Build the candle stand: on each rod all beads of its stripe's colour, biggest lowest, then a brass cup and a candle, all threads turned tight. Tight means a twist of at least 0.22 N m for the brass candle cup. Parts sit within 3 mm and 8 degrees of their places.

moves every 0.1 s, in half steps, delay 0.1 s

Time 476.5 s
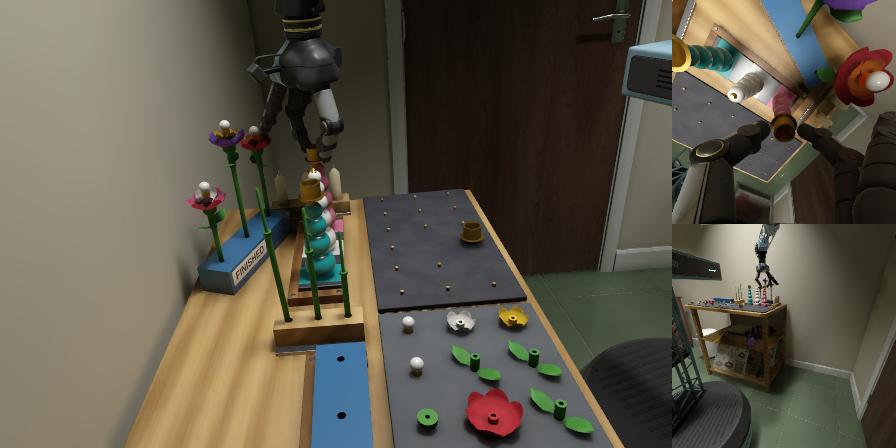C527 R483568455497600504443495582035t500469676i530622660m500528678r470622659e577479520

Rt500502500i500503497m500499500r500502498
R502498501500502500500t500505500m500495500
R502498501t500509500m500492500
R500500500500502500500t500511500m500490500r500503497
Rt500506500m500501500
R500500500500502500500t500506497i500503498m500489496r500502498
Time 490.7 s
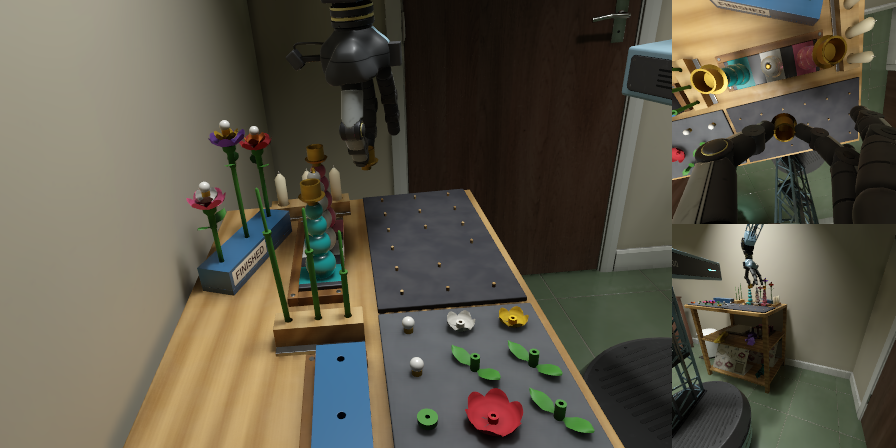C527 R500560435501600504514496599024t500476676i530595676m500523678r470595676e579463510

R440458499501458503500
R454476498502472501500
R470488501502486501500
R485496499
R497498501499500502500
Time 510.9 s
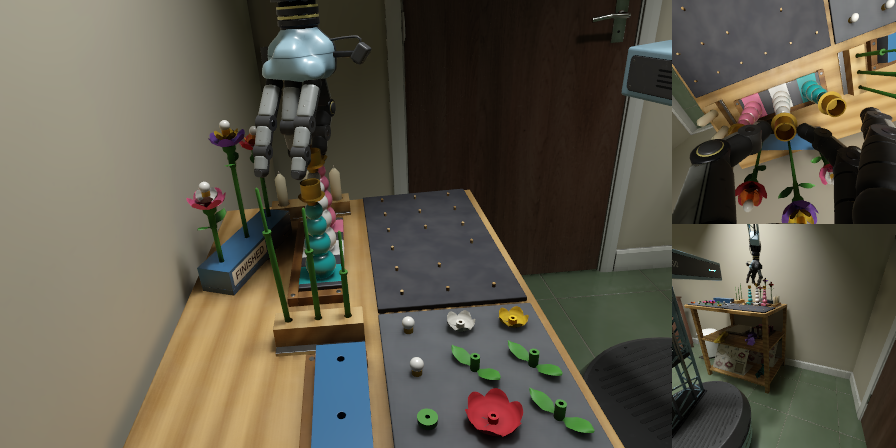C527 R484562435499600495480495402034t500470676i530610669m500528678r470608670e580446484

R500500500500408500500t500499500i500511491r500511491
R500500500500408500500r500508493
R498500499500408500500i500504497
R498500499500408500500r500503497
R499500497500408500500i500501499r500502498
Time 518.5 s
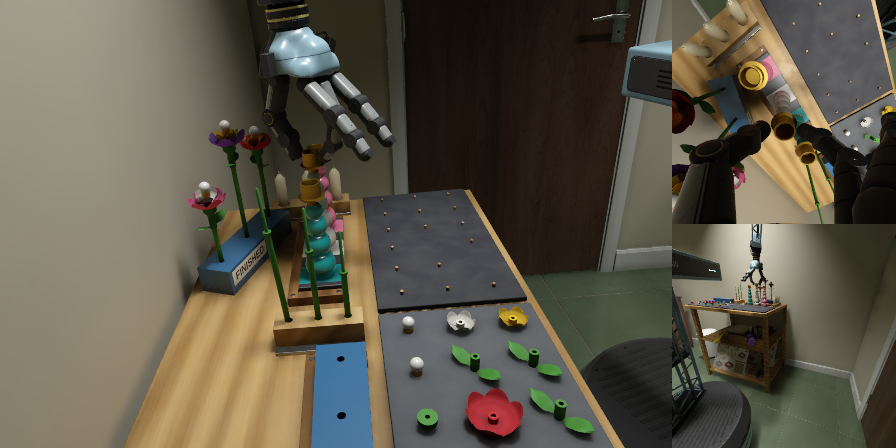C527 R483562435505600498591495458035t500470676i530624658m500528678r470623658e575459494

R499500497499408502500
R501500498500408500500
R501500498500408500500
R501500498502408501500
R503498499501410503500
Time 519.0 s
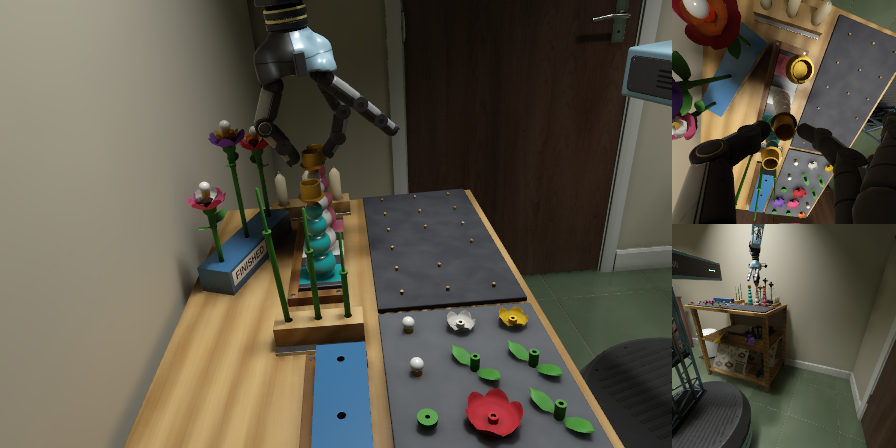C527 R483563435505600502591495541035t500470676i530624657m500528678r470625657e573465497

R503500499500410500500
R503502499500408500500
R501500498500408500500
R503498499500408500500
R503500499500410500500
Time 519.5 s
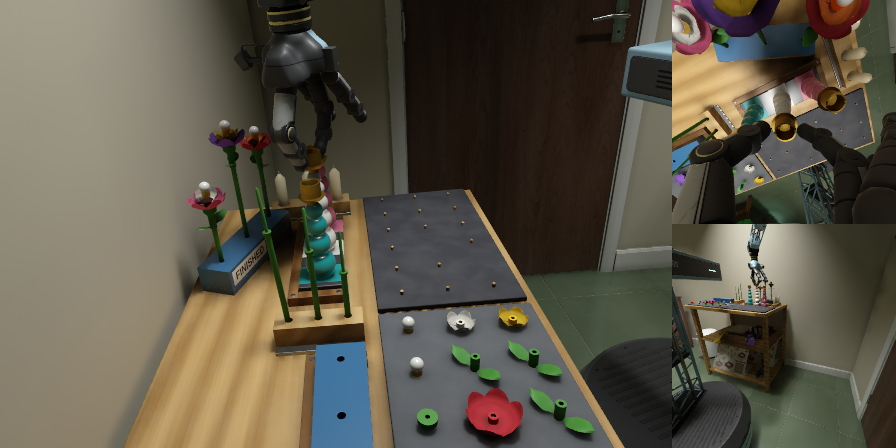C527 R483562435502600505530495595035t500470676i530624657m500528678r470625657e572470502

R503500499500418500500
R502498501499448502500
hold
R502500501500498500500
hold
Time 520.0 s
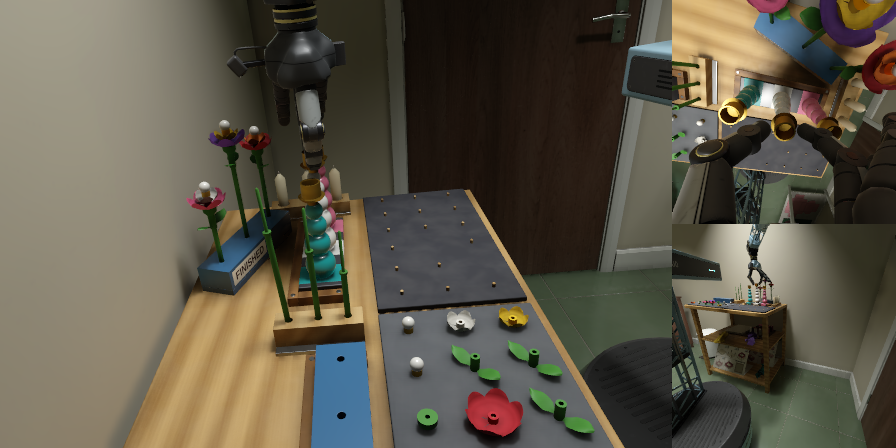C527 R484562435499600505482495598035t500470676i530624657m500528678r470625657e572472504

Rt500501500m500498500
R500500500500502500500t500505500m500495500
R499502502t500508500m500491500
R499502502500502500500t500511500m500490500
Rt500500499m500497499r500499501
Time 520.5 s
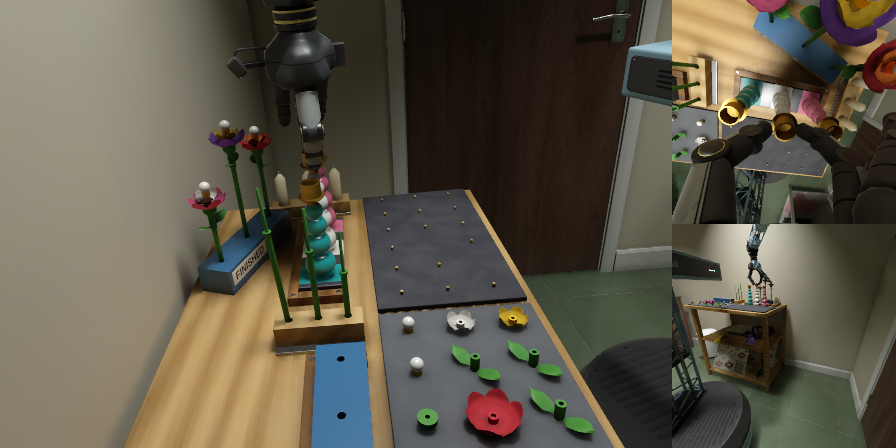C527 R483563435499600505483495598026t500474676i530624657m500524679r470625657e572472504

R500500500500502500500t500502498i500495504m500492496r500496503
R500500500500508500500t500506497i500493506m500486494r500493506
R500500500500540500500t500507497i500492506r500493506
R501498498500572500500t500509497i500492506m500486495r500492506
R500498500500588500500i500492506r500492506e501472476
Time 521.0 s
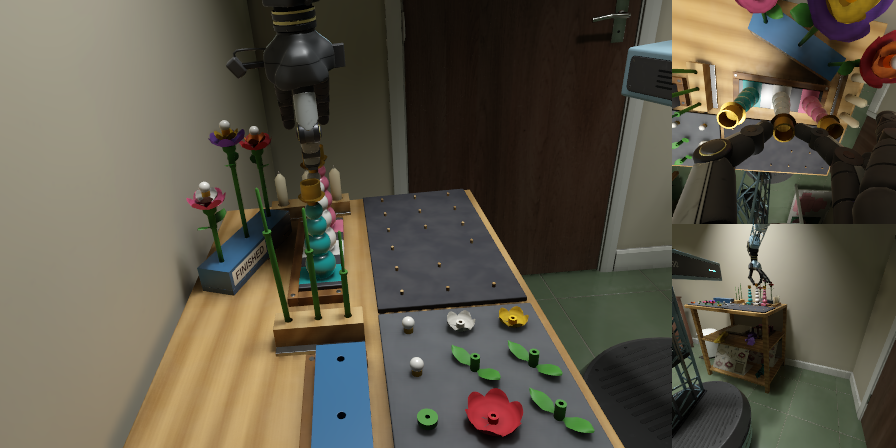C527 R483563435500600505503495600025t500474675i530617663m500523678r470618663e572471502

R500498500500592500500t500508498i500492505r500492506
R500498500500592500500i500492505r500492505
R498498499500592500500i500492505r500492505
R499498502500592500500i500492505r500494504
R499498502500594500500i500492504r500493504
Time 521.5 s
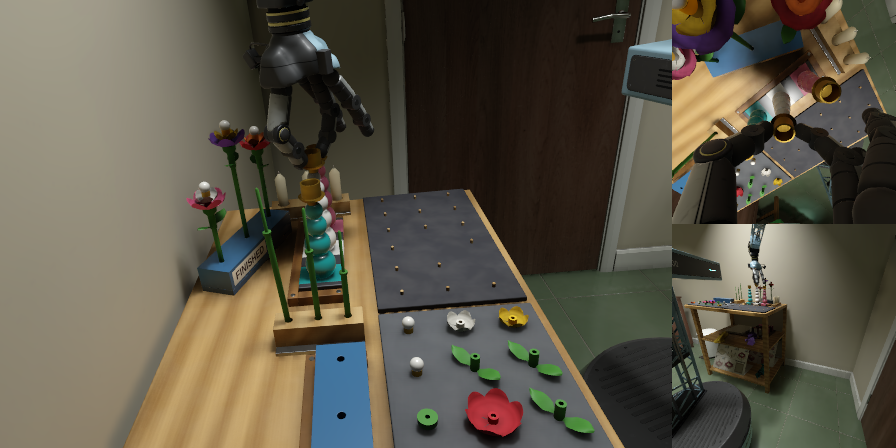C527 R483563435504600503576495565025t500475675i530605671m500524678r470606671e573465498

R499498502500594500500i500492504r500495502
R499498502500592500500i500494503r500498501
R499498502500592500500i500496502r500498501e508474484
R499498502500592500500r500496502
R499498502500592500500r500497501
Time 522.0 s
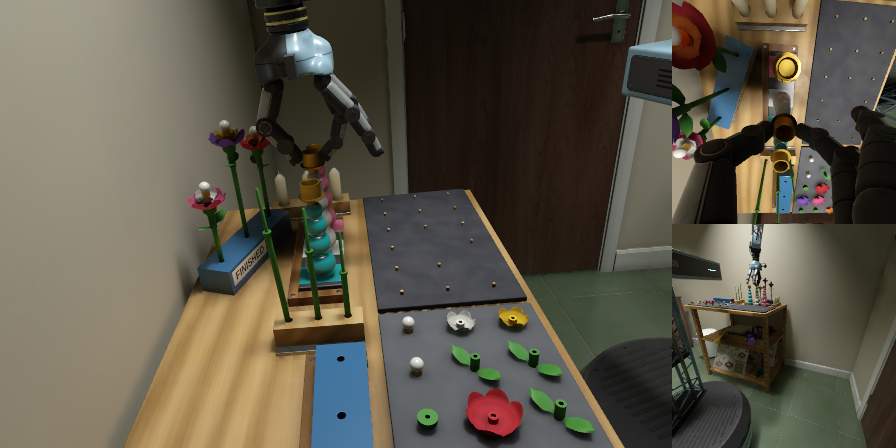C527 R483563435505600499599495485025t500475675i530595676m500524678r470600674e574459494

R501498503500592500500
R501498503500592500500r500498501
R501498503500592500500
R501498503500592500500
R501498503500592500500
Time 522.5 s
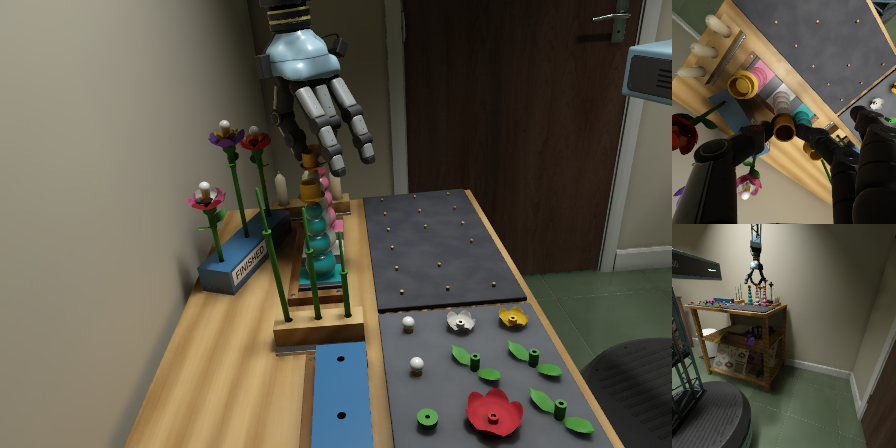C527 R483563435503600496554495416025t500475675i530595676m500524678r470596676e577452490

R501498503500592500500e514466471
R501498503499592502500
R501498503499592502500
R502498501500592500500
R502498501500592500500
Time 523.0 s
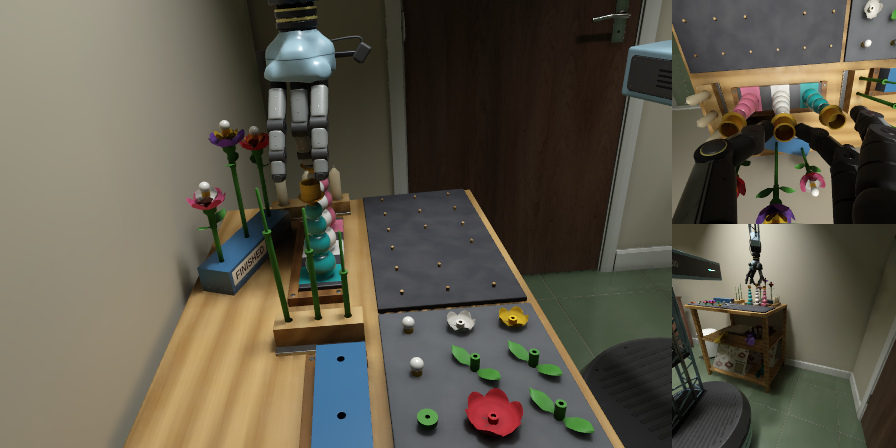C527 R484563435498600495473494404025t500475675i530595676m500524678r470596676e580444482

R502498501500584500500
R501498503500552500500
hold
R501498503500502500500
hold
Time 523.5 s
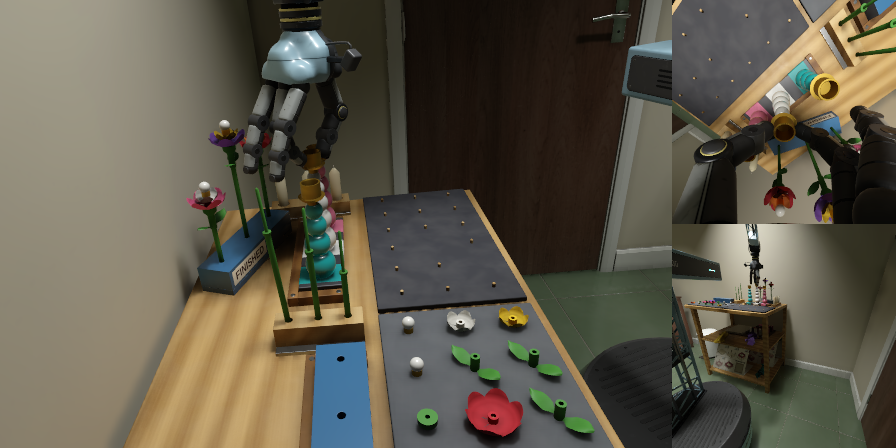C527 R484563435496600496431495427025t500475675i530595676m500524678r470596676e582440477

Rt500506498m500490497
Rt500502499m500497499
R501498503500498500500t500499500m500501500
R499498502500496500500
R499498502500488500500t500499500
R500500500500456500500t500499500m500500499
R502500501500424500500t500497500m500502500
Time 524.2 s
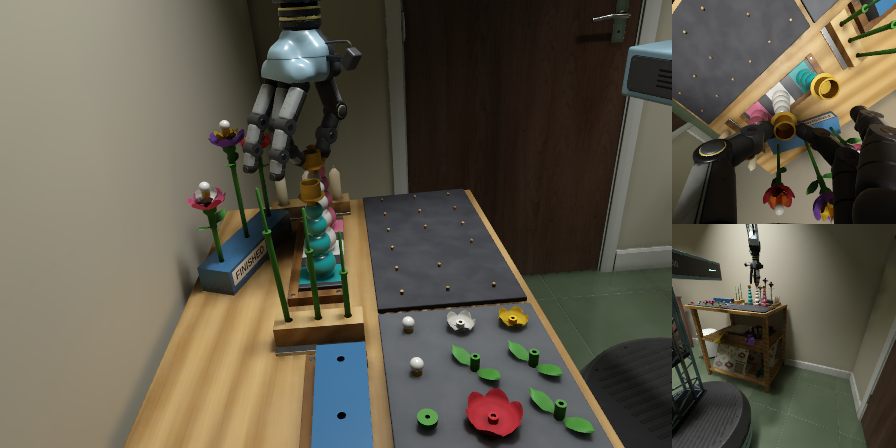C527 R484563436496600496437495423028t500474675i530595676m500526678r470596676e581442479

R501500503500408500500e489524535
R499500502500408500500m500502500
R498500499500408500500
R498500499500408500500i500507497r500507497
R500500500500408500500t500499500i500517491r500517491
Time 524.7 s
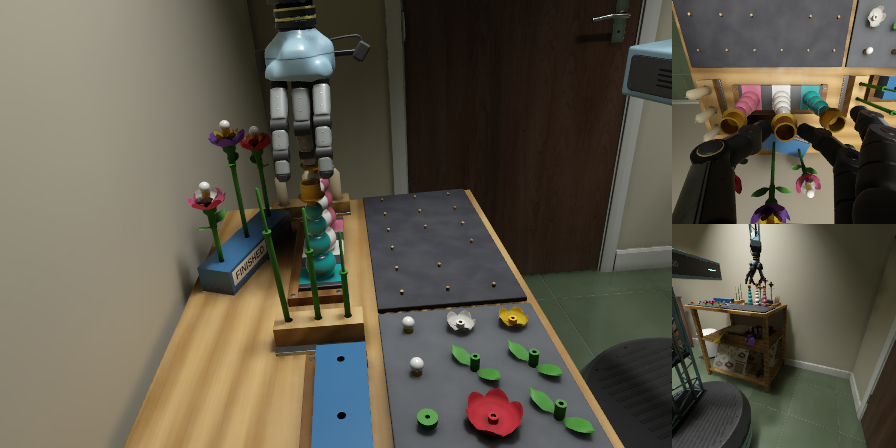C527 R483563436501600495514495401033t500471675i530595676m500528678r470596676e578449488

R501500498500408500500i500520488r500517490
R501500498500408500500t500499500i500519487r500512492
R498500499499408502500i500514490r500512490
R498500499499408502500i500509493r500512490
R501500498500408500500i500504496r500511491
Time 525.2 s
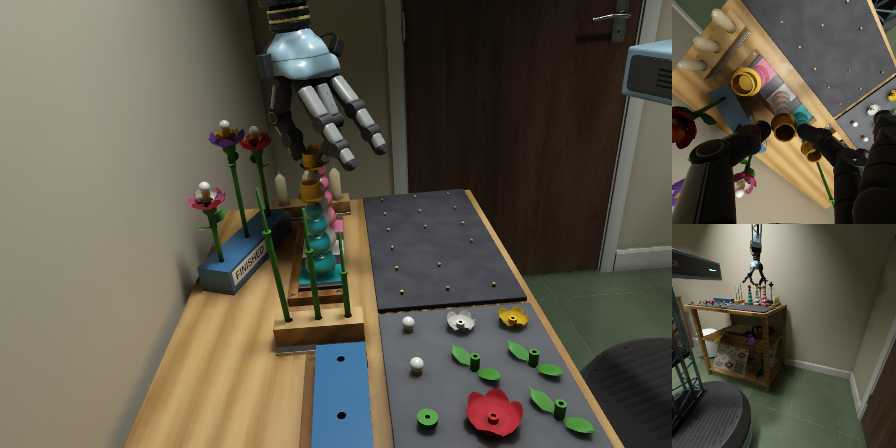C527 R483563436504600497583495445034t500470675i530622660m500528678r470615665e575457494

R500500496500408500500i500502498
R501500498502408501500
R500500500502408501500
R501500498500408500500i500504496r500501499
R502500496500408500500i500504496r500501499
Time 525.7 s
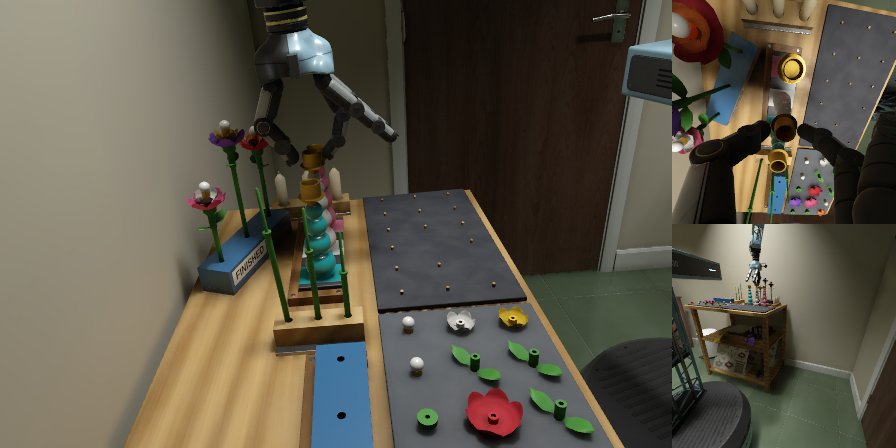C527 R483563435505600501596495526034t500470675i530622660m500528678r470624658e573464497

R503498499500408500500
R504500497500408500500
R503500499500408500500
R503500499500410500500
R503498499499410502500
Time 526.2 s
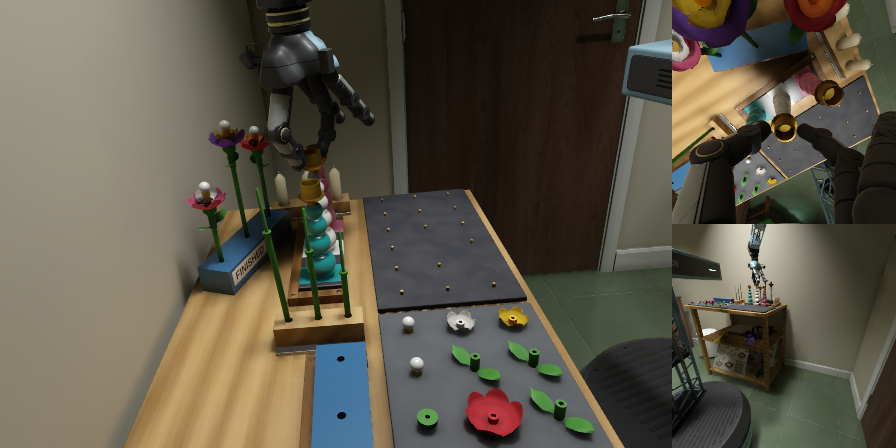C527 R483563435503600505544495590034t500470675i530622660m500528678r470623658e572469501

R503500499499410502500
R502500501500420500500
R502500501500452500500
R500500500
hold
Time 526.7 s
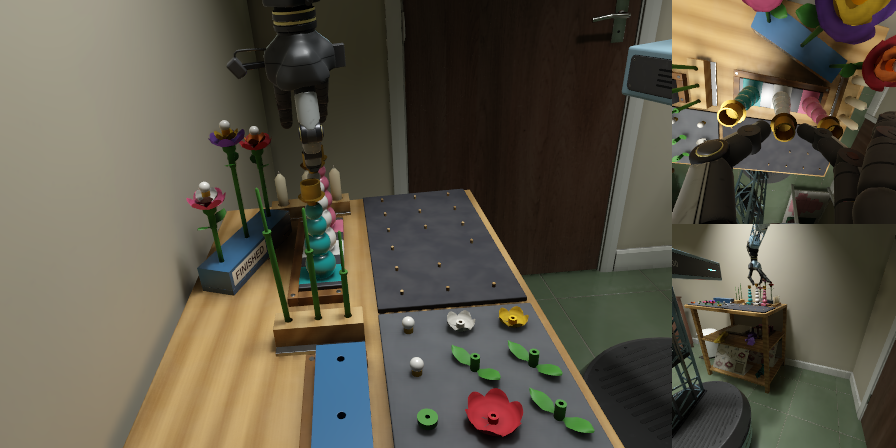C527 R484563435499600505483495598034t500470675i530622660m500528678r470623658e572472504

hold
Rt500501500i500503497m500499500
R503498499t500505500m500495500
R503498499500502500500t500508500m500492500
Rt500510500m500490500
R501498498500502500500t500500499i500503497m500497499r500501499
